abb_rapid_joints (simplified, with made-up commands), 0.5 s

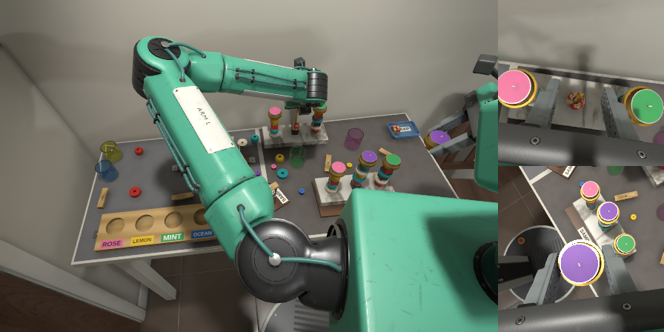R joints 125 46 -98 135 -63 56 5, 369 -54 338, 7 49 -87, 99 -13 0, 46. L joints 110 42 -122 113 56 -65 -84, 648 226 159, 59 13 -80, 21 -98 -1, 46. Torso joints 634. Base. Camera -59 250 788, 57 13 -81, 15 -99 -4
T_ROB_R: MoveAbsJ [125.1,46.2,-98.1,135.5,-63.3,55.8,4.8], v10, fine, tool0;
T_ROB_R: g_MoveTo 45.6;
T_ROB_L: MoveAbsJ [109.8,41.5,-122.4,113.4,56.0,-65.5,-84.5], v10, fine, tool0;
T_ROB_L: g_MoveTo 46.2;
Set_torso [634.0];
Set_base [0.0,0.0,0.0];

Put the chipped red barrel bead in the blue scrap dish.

T_ROB_R: MoveAbsJ [125.1,46.2,-98.1,135.4,-63.2,55.8,4.8], v10, fine, tool0;
T_ROB_R: g_MoveTo 32.6;
T_ROB_L: MoveAbsJ [105.9,40.8,-123.2,112.2,51.7,-64.3,-81.8], v80, fine, tool0;
Set_base [0.0,-0.1,0.0];
